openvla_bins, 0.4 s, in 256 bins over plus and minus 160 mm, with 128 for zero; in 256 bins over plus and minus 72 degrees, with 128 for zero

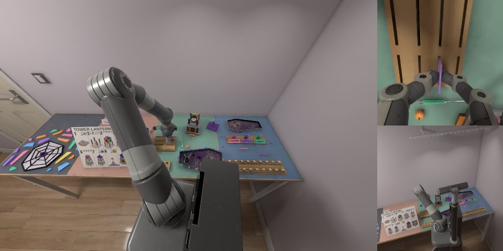R -147 100 987, 0 60 80, 2 -80 60, 1, tips 0 -14 176, 30 125 157, 0 11 179, -30 125 157. Base. Head -78 48. Camera 859, 0 -67 -74

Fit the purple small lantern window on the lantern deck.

134 106 109 128 128 128 1 128 135 125 128 120 134 128 116 122 128 120 134 128 128 128 128 128
